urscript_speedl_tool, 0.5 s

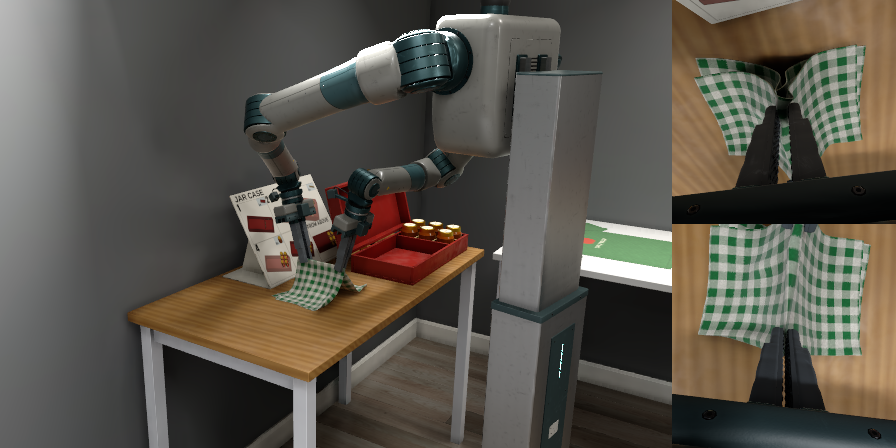R 19 601 1737, -23 96 18, 61 0 79, 4. L -82 602 1814, 23 96 -18, 61 0 79, 11. Base. Camera 700, 0 26 96, 100 -1 0

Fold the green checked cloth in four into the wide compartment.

speedl(in_tool([0.023, 0.056, -0.140, 0.05, -0.01, -0.21]), a=5) # right
rq_move(254) # right
speedl(in_tool([-0.060, 0.029, -0.129, -0.06, 0.00, -0.20]), a=5) # left
rq_move(245) # left
set_base([0.000, 0.000, 0.000])
